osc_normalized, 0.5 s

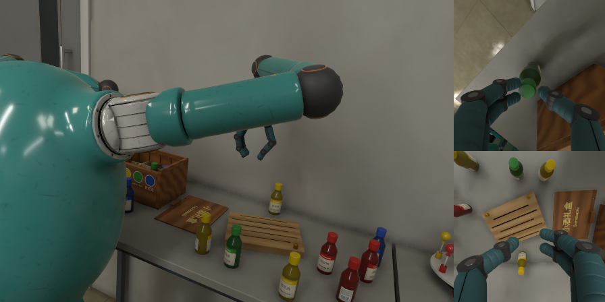R 393 -343 272, 0 0 -100, -1 100 0, 28, tips 0 -23 145, 12 22 146, -12 22 147. L 435 265 121, -8 5 -100, 70 -70 -9, 23, tips 0 21 145, 12 -20 146, -12 -20 146. Base. Camera -456 -618 541, 88 37 -29, 42 -90 12

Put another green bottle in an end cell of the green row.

[0.000, 0.000, 0.000, 0.000, 0.000, 0.000, 0.55, 0.000, 0.000, 0.000, 0.000, 0.000, 0.000, 0.000, 0.000, 0.000, -0.002, -0.001, -0.022, 0.000, -0.004, -0.006, 0.77, 0.000, -0.027, 0.006, 0.000, 0.025, 0.005, 0.000, 0.022, 0.005, 0.000, 0.000, 0.000]
